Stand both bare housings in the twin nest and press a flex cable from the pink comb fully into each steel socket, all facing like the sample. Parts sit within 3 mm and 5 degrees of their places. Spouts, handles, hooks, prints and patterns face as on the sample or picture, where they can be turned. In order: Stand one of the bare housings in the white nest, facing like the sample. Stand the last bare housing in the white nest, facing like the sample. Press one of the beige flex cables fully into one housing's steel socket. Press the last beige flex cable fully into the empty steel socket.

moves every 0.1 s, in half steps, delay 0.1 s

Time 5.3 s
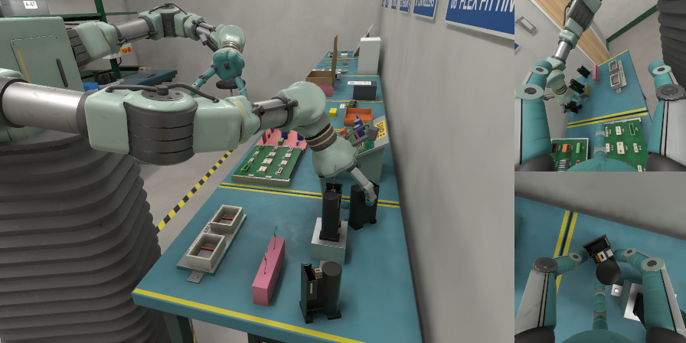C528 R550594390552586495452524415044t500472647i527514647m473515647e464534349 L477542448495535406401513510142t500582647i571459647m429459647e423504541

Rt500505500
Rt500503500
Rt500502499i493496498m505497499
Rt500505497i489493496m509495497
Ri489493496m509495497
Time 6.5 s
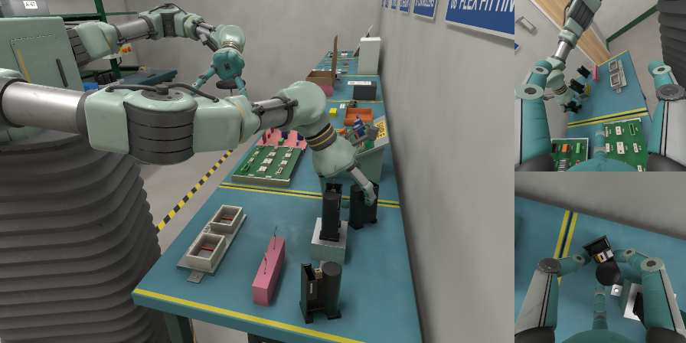C528 R550593390551586495452524415039t500476646i526514647m474514646e464534349 L477542447495535407401513510142t500582647i571459647m429459647e423504541

R471416504500492500500
R435432514500480500500
R401456526501470502500
R375480533501460502500m506499498
R369490534501458502500t500504499i492495498m507499498
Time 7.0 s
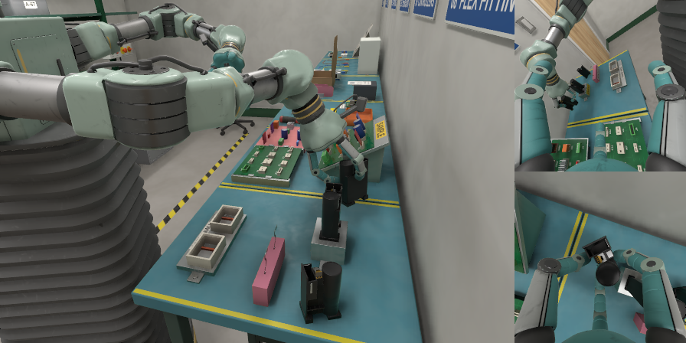C528 R541579393552585500461524411039t500476646i526514647m475514646e464525339 L477542448495535406401513510142t500582647i571459647m429459647e423504541

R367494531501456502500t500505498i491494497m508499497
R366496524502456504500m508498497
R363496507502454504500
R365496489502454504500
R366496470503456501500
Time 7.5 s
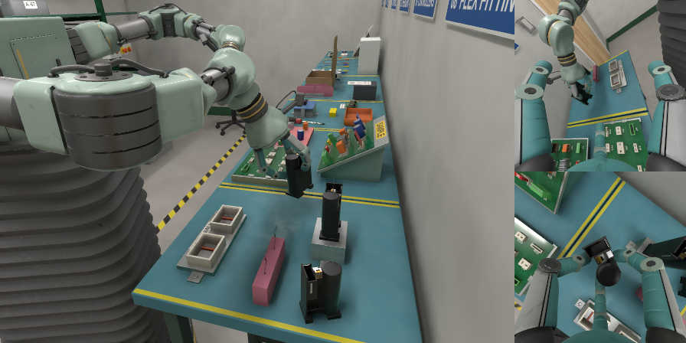C528 R513577399548586517492524403038t500477646i526514647m476514646e458524323 L477542448495535406401513510142t500582647i571459647m429459647e423504541

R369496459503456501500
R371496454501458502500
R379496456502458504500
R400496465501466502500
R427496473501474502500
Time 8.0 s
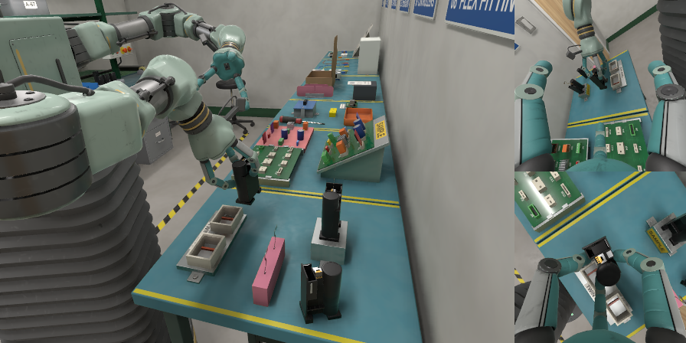C528 R484577392539586533523525406038t500477646i526514647m476514646e447524304 L477542447495535407401513510142t500582647i571459647m429459647e423504541

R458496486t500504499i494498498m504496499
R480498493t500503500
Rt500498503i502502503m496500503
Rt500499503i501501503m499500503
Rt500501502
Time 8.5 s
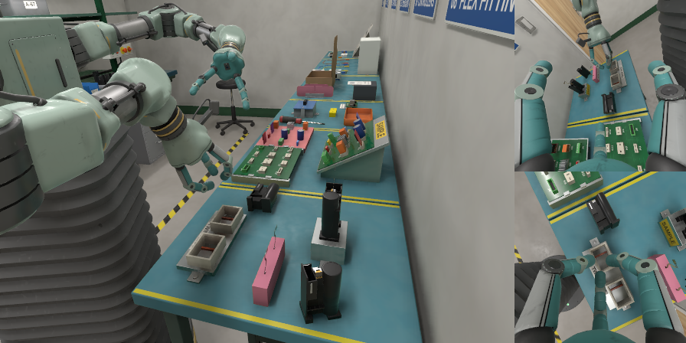C528 R474577389535586537533526409022t500482645i516510644m482510644e441524298 L477542447495535407401513510142t500582647i571459647m429459647e423504541

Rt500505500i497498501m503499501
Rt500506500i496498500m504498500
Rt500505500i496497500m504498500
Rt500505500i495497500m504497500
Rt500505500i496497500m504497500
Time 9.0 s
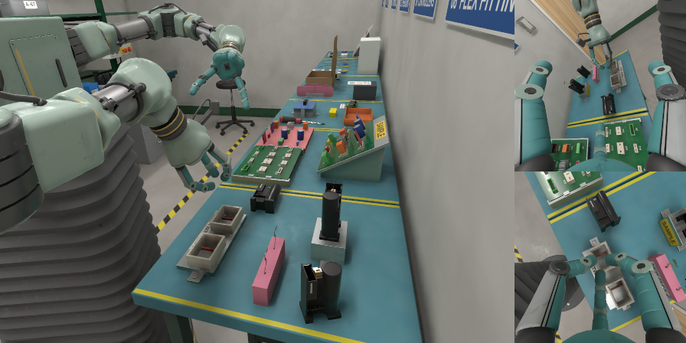C528 R474577389535586537533526409016t500487647i514508647m484509647e441524298 L477542447495535407401513510142t500582647i571459647m429459647e423504541

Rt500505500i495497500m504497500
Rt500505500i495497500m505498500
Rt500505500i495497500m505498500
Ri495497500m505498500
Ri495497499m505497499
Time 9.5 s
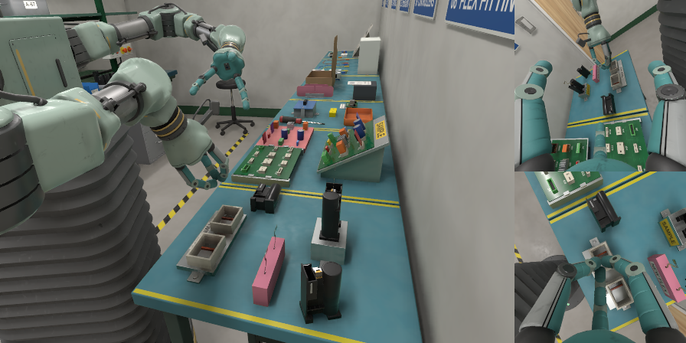C528 R474577389535586537533526409002t500494647i508505647m490506647e441524298 L477542447495535407401513510142t500582647i571459647m429459647e423504541

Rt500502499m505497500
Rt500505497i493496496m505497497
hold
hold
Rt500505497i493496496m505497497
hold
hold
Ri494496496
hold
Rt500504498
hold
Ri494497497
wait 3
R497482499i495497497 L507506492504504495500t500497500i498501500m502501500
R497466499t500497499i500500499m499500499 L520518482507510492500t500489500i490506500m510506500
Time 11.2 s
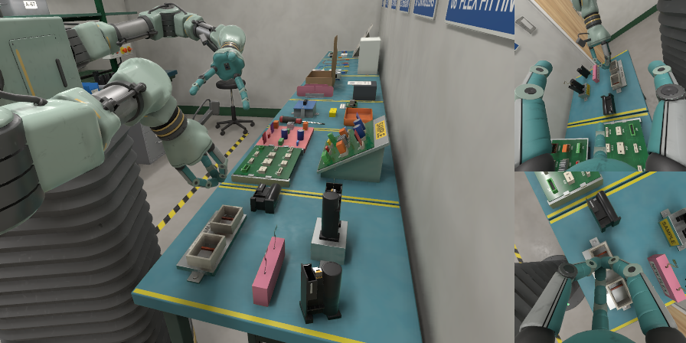C528 R474577389535586537533526409000t500494647i506505647m493505647e441524298 L477542447495535407401513510142t500582647i571459647m429459647e423504541

R497456499t500483500i514508500m487507500 L537532471513516486500t500488500i490506500m510506500
R497460499t500474500i523514500m477513500 L550542462517522482500t500490500i490505500m510505500
R497472499t500475500i525515500m477513500 L558548455520524478500t500493500i491505500m509505500
Rt500482499m484509500 L561552454521526475500t500495500i490506500m510506500
Ri508504499 L561554454523526474500t500495500i491506500m509506500
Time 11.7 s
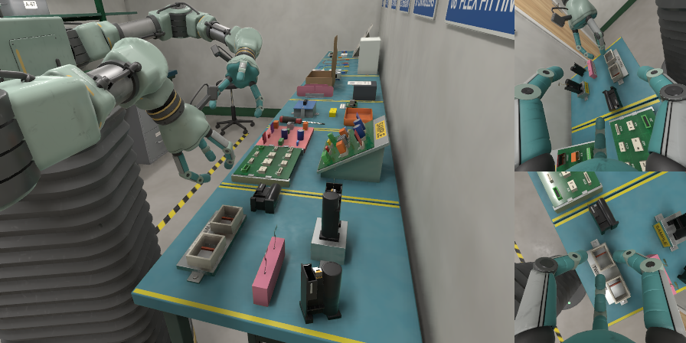C528 R474569389535586537533526409049t500467647i528517647m472516647e442520298 L486551440487546412406523526115t500566647i556467647m444467647e435504531

Rt500496500 L560554454523528474500t500494500i491506500m509506500
L559558453523528474500t500493500i496502500m504502500
Rt500501500i500499500 L558568455521526475500t500492500i496502500m504502500
Rt500501500 L549584460518522479500t500492500i497502500m503502500
L539598470514516484500t500501500i495503500m505503500
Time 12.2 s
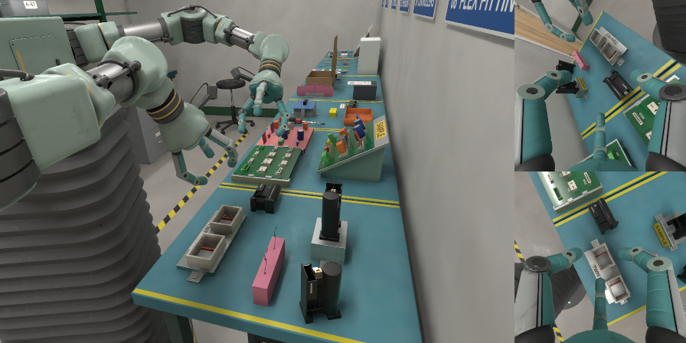C528 R474569388535586537533526409060t500462646i533519647m467519647e442520298 L500565431480563425420533549093t500556647i547473647m453473647e450507509

L522606481510510490500t500492500i483509498m517509498
L511602492t500498500i499500500m501500500
L502584499503502496500t500497500
L498562501
L496534502i504498500m496498500
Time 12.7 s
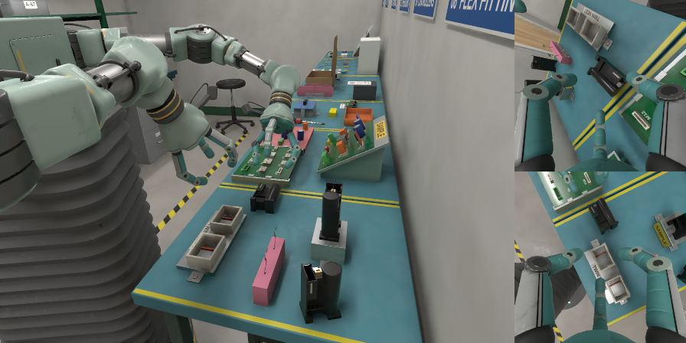C528 R474569388535586537533526409060t500462646i533519647m467519647e442520298 L505587427479568430425535557083t500551647i542476647m458476647e456520496

hold
hold
hold
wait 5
R497498504 L494494501
R498498505
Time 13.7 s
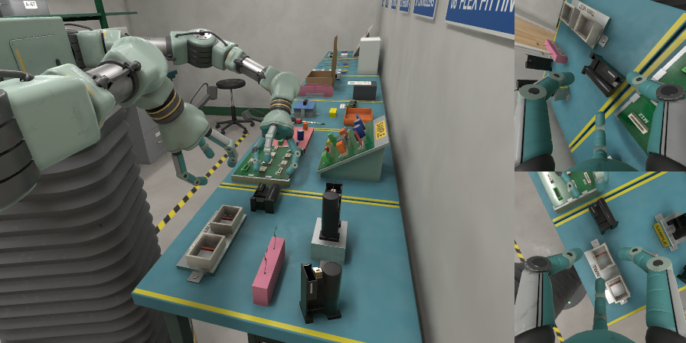C528 R474569388535586537533526409060t500462646i533519647m467519647e442520298 L505590427479568430425535557086t500551647i544475647m456475647e456523495

hold
hold
hold
L492508489
L489520476
L486528465
